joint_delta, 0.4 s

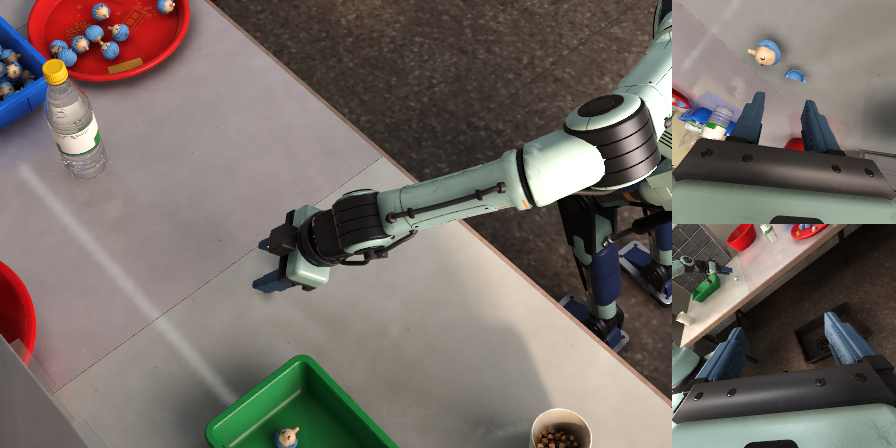R joints -1 11 -11 111 55 67 74, 348 -85 251, 12 90 -41, 91 -27 -32, 94. L joints 119 56 76 74 -34 34 -22, 131 771 61, 55 28 -79, -66 73 -20, 46. Torso joints 278. Camera -554 1199 1333, 44 -35 -83, -66 -75 -3

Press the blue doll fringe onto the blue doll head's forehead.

R500500500500500500500500 L525559561498492506373497
